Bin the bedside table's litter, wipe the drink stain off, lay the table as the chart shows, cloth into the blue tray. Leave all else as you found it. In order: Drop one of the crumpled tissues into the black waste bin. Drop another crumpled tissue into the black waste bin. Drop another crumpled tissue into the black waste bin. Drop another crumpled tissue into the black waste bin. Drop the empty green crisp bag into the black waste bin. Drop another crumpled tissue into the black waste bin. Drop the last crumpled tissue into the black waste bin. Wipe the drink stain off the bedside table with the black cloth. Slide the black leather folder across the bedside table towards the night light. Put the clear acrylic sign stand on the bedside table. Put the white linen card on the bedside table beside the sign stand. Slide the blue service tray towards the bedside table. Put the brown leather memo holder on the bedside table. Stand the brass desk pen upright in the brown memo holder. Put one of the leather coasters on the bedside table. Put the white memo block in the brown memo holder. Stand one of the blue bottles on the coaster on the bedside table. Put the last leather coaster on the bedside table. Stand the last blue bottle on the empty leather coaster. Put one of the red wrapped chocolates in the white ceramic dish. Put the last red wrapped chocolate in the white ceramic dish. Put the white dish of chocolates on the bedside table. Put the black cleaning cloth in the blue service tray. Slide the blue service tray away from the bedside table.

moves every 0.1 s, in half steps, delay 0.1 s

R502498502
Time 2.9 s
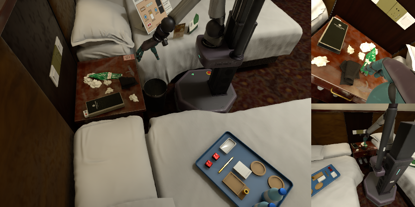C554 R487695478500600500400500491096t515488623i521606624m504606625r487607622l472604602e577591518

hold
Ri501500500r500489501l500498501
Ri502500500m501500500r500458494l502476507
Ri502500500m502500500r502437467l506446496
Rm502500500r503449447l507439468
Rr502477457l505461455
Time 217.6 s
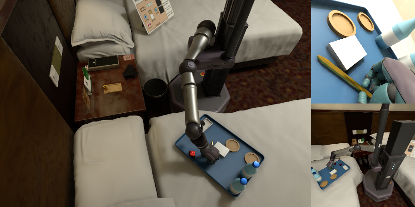C554 R569756346498599486592497462001t517534606i519556608m506543573r490540565l478539559e542686446

Rm500500497r500501498l501501498
Rr500501498
Rl500501499
Rl500500499
Rr500500499
R502498502
R499486504
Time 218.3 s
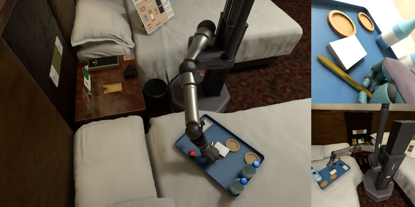C554 R569756346498599486592497462000t517535606i519556608m506543570r490541562l479540556e542686446

R495466505
R491446504
R489432506i500498499
R486428511500502500500
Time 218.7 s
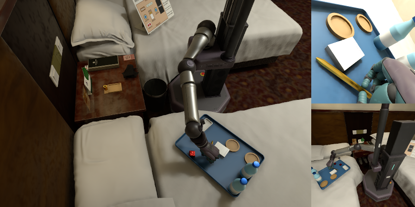C554 R568753346497599486592497462000t517535606i519556608m506543570r490541562l479540556e540683447

R476424518498504502500
R461422531495510505500
R444424546493516507500
R425428561492522511500
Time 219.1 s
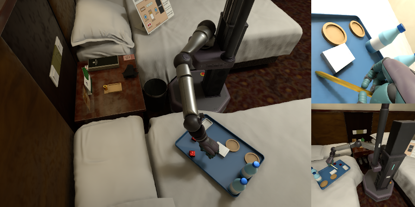C554 R564741348496599485592497460000t517535606i519555608m506543570r490541562l479540556e533674451

R413434573490528512500e404412596
R405438580487530514500e415408604
R403442583487532514500
R402442585487532514500
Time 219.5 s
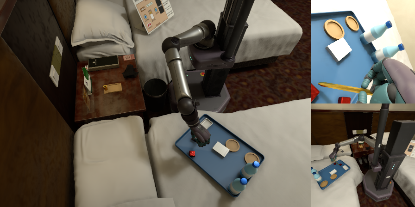C554 R551729359487597480585500447000t517535606i519556608m506543570r490541562l479540556e517659466

R402442585487532514500
R400442585487532514500
R401444583487532514500
R401446583489534514500
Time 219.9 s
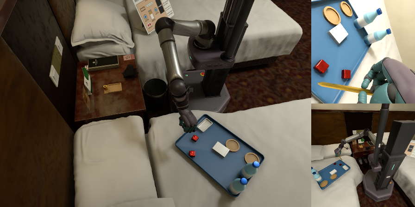C554 R533720372475594476573502432000t517535606i519556608m506543570r490541562l479540556e510641484

R401446583489534514500
R399448582489534516500
R398452584491532517500
R396456584491534517500
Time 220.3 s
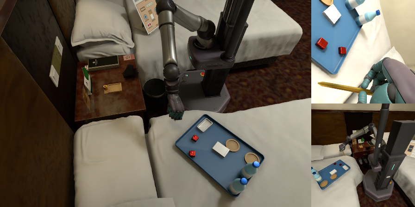C554 R516711386463590476559502419000t517535606i519556608m506543570r490541562l479540556e512625499

R396460584491534517500
R396464584492534519500
R396468584492534519500
R394472586494534519500
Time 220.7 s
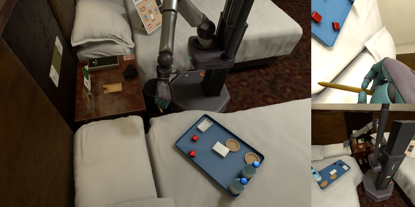C554 R498704399450584479542502409000t517535606i519556608m506543570r490541562l479540556e521612509

R392476585494534519500
R392480585496536520500
R392484585498536522500
R392486585498536522500
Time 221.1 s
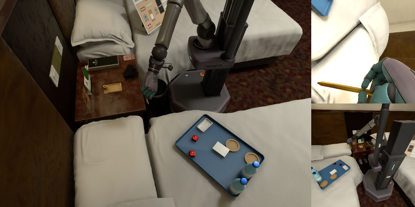C554 R482701412440579486526503403000t517535606i519556608m506543570r490541562l479540556e533603509

R390488585498536522500
R388492586500536522500
R388500586502536523500
R388502586502536523500
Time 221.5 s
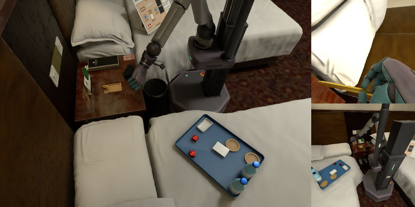C554 R461699428429570500503503400000t517535606i519556608m506543570r490541562l479540556e544600499

R388506584504536523500
R388508584504536523500
R388510584504536523500
R388510584504536523500
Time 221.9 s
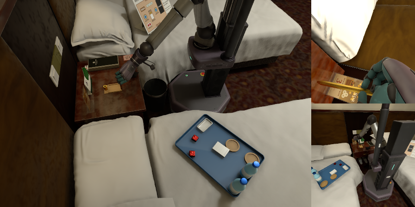C554 R442699442422561516482503402000t517535606i519556608m506543570r490541562l479540556e546605486

R388512584504536523500
R390516583504536523500
R393520579504534521500
R417530563503528517500
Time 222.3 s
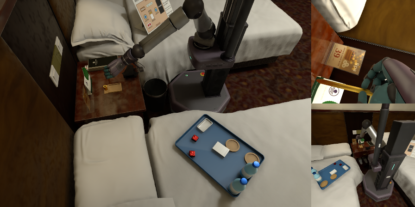C554 R423701457421551534462501408000t517535606i519556608m506543570r490541562l479540556e542617473

R449544541502518511500
R478544520
R494532509
hold
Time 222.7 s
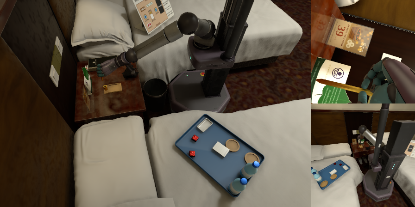C554 R412706465422544544451499413000t517535606i519556608m506543570r490541562l479540556e537630464

hold
hold
hold
R500502502497500495500
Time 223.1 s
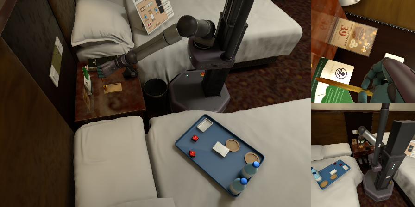C554 R412708465422544544450499413000t517535606i519555608m506543570r490541562l479540556e537632463

R498506500492500488500
R494508499487500481500
R493510497484500477500
R493506497486500477500
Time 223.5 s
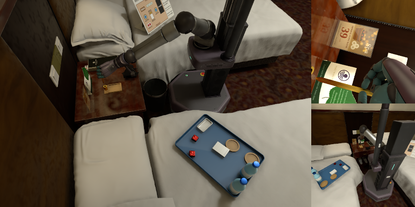C554 R412710465425551542450499413000t517535606i519555608m506543570r490541562l479540556e534629467

R494504497489500482500
hold
hold
R502498502498500498500
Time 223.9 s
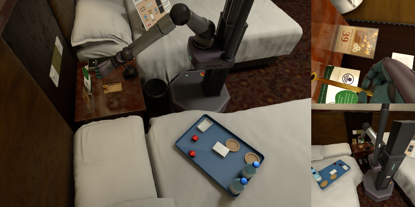C554 R411711464431560539450499414000t517535606i519555608m506543570r490541562l479540556e528624476

hold
hold
hold
R506500501499500506500
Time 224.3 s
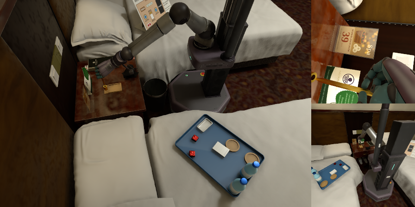C554 R411711464431561539450499414000t517535606i519555608m506543570r490541562l479540556e528623477

R512502500498500512500
R512508500498500512500
R508512502
R504514503501500504500
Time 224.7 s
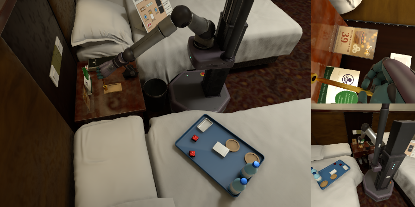C554 R412712464428558539450496414000t517535606i519555608m506543570r490541562l479540556e530625474

R502514502
R502512500
R502510500
R502514500
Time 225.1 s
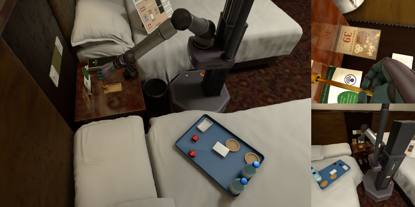C554 R412715464427557539450495414000t517535606i519555608m506543570r490541562l479540556e530628471

R502518502
R502520502
R502522502
R502522500
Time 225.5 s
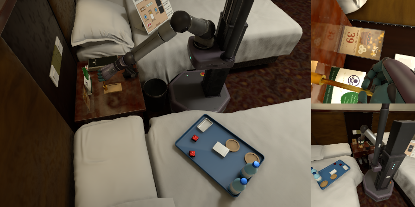C554 R412718464427557539450495414000t517535606i519555608m506543570r490541562l479540556e529630470

R502522500
R502516500
hold
hold
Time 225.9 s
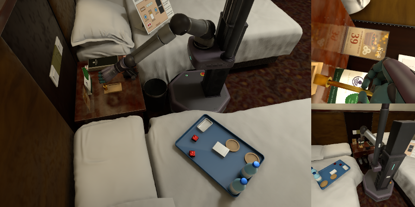C554 R412721464427557539450495413000t517535606i519555608m506543570r490541562l479540556e528632469

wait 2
Rt500501500i500499500
Rt500499500i500501500
Rt500496500i500503500
Rt500495500i499505500
Rt500497500i499506500m500500501r500500501l500500501
Rm500500502r500500502l500500502
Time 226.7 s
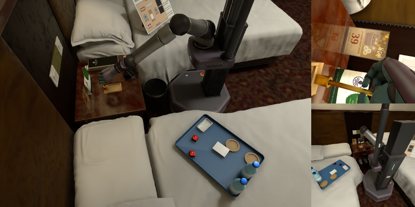C554 R412722464427557539450495413005t517531606i518559608m506543570r490541562l479540556e528633469

Rm500500502l500499503
R502494502t500496500i499506500m500500502r500500502
R506482499m500500502r500500502
R511466496m500500502r500500502l501500501
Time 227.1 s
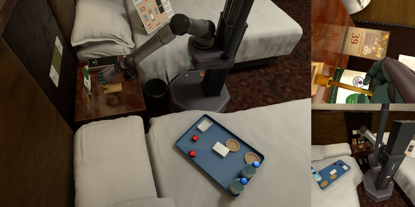C554 R412721464427557539450495413010t517529606i517565608m506543572r490541564l478539558e528633469

R516452493i500501500
R518446493
R516450493
R513458494
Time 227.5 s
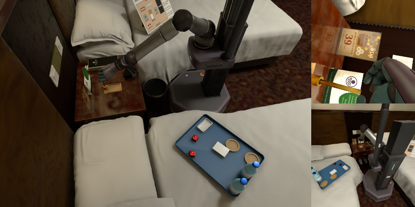C554 R414714463427557539450495413014t517527606i517568608m506543574r490541566l479539559e531628470

R509472498
hold
hold
hold
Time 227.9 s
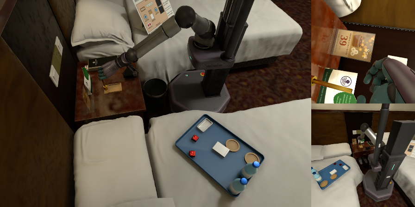C554 R416710462427557539450495413014t517527606i517568608m506543574r490541566l479539559e534624471

hold
R504470499498500500500
R515446495t499494501i499506500
R547446478495498495500t498486506i498516508
R585470459494494489500t499482514i498525517
